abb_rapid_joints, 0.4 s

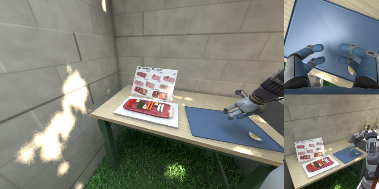R joints 47 19 108 26 42 20, 746 -354 94, 36 4 -93, 10 -100 -1, 35, tips 18 -26 130, 18 25 131, -18 25 131, -18 -25 131. Torso joints 309. Base. Camera 333 186 460, 89 -4 -46, -4 -100 0
MoveAbsJ [46.7,19.4,108.2,25.9,42.3,19.9], vmax, fine, tool0;
g_MoveTo 34.9;
Set_thumb [18.4,-25.5,130.4];
Set_index [18.4,25.4,130.6];
Set_middle [-18.4,25.3,130.9];
Set_ring [-18.4,-25.4,130.8];
Set_torso [308.7];
Set_base [0.0,0.0,0.0];

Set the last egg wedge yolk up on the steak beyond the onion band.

MoveAbsJ [56.2,24.3,102.3,26.5,48.2,6.2], vmax, fine, tool0;
g_MoveTo 35.1;
Set_thumb [18.4,-25.1,130.4];
Set_index [18.4,25.5,130.5];
Set_middle [-18.4,24.7,131.0];
Set_ring [-18.4,-24.8,130.9];
